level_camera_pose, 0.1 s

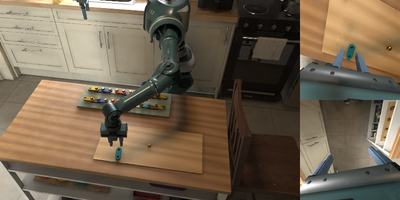R -406 774 1567, 0 100 0, 5 0 -100, 110. L -154 972 698, 0 100 0, 100 0 -2, 35. Base. Camera 1043, 0 71 71, 100 0 0
R398694642500600500505500400110 L462743425500600500600500498035 B500500500

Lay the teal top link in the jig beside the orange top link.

L463746421500600500600500496035
